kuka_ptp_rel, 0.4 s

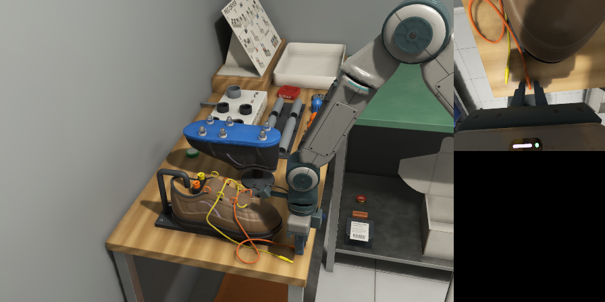R joints 2 39 12 119 -18 24 8, 490 55 14, 0 0 -100, 27 -96 0, 18. Torso joints 560. Camera 184 746 786, 49 -68 -55, -83 -55 -6

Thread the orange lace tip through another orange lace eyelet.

PTP_REL {A1 -0.02, A2 0.10, A3 0.19, A4 -0.75, A5 0.15, A6 0.68, A7 -0.06}
